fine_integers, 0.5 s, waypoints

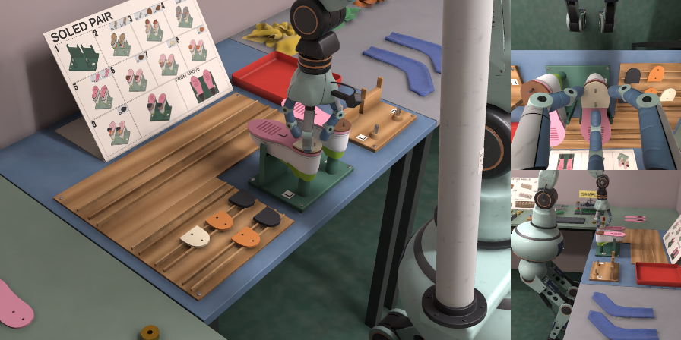R 291 19 148, -1 1 -100, 49 87 1, 43, tips 0 -30 147, 26 14 147, -26 15 147. Base. Camera -301 861 849, 52 -60 -61, -75 -66 1
29115,1914,14840,-7918,-30249,-158,4298,0,-2951,14655,2558,1450,14661,-2573,1456,14670,0,0,0

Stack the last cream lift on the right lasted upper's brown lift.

29907,4756,17345,-7919,-30250,-161,4325,0,-2909,14691,2634,1472,14705,-2598,1539,14693,5,2,0
